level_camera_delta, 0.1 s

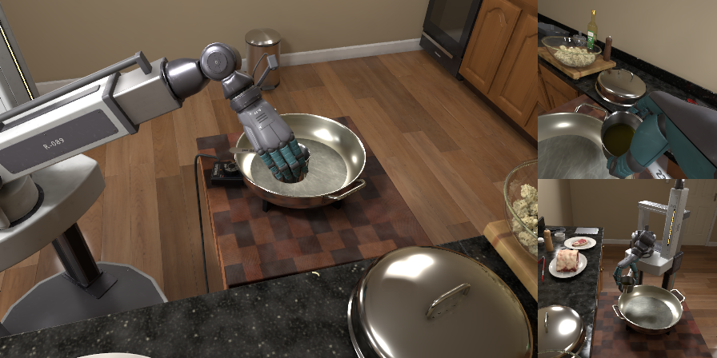R 45 558 655, 35 93 13, 45 -5 -89, 72, tips 15 2 123, 21 91 122, 4 88 123, -12 84 120, -28 84 106. Camera 737, 0 69 73, 100 0 0

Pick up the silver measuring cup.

R502507542490490508485t503524498i499481501m500499500r500500500l500500500
